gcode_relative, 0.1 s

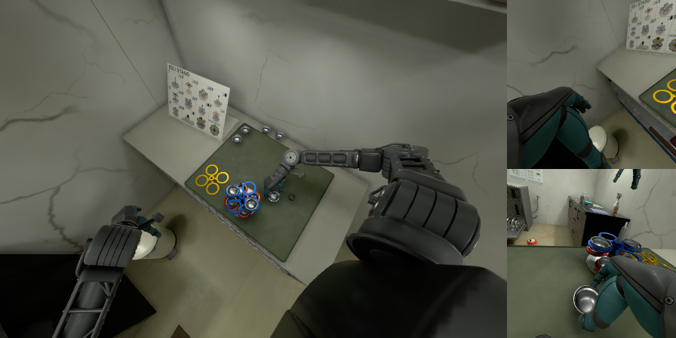R 295 -311 877, -29 19 -94, 51 86 2, 35, tips 15 12 124, 15 81 126, 6 43 74, -10 40 66. L 527 102 1107, 0 0 -100, -100 0 0, 96, tips 15 12 123, 21 -106 124, 4 -106 125, -13 -107 122. Base. Camera 201 -48 1674, 29 -35 -89, -76 -65 0

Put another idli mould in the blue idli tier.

T1 G91 G1 X0.1 Y0.0 Z0.4 A0.0 B0.0 C0.0 S30.7
